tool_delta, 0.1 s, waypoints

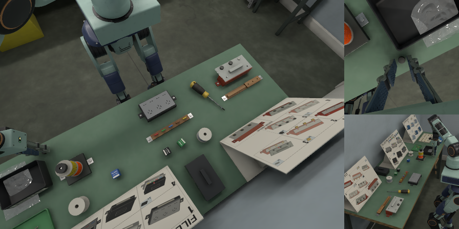R -487 667 77, 0 100 -1, -96 0 -28, 30. Base. Camera 701, 4 94 33, 100 -5 0

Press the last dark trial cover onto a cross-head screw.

R500500509500500500500 B500500500
